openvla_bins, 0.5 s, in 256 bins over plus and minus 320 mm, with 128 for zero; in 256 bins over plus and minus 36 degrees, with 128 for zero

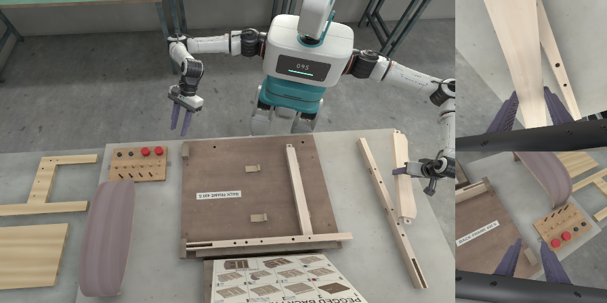R -197 -87 1019, -29 77 57, -81 -51 28, 43. L 762 96 1103, 8 16 98, -98 -19 11, 54. Base. Camera 1911, 0 -48 -88

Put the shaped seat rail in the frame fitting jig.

128 128 128 128 128 128 85 94 124 119 129 163 196 87 128 128 128
